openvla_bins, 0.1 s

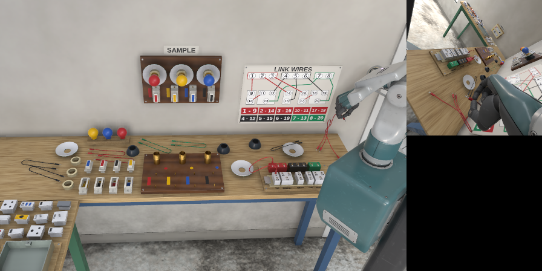R 602 -77 1556, -15 69 71, -90 20 -38, 0, tips 18 38 106, 19 52 108, 7 45 63, -10 43 56, -22 42 50. Base. Camera 1916, 3 -78 -63

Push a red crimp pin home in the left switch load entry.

127 112 118 139 127 131 0 128 127 128 128 129 129 128 128 128 128 128 128 128 128 128 128 128 128
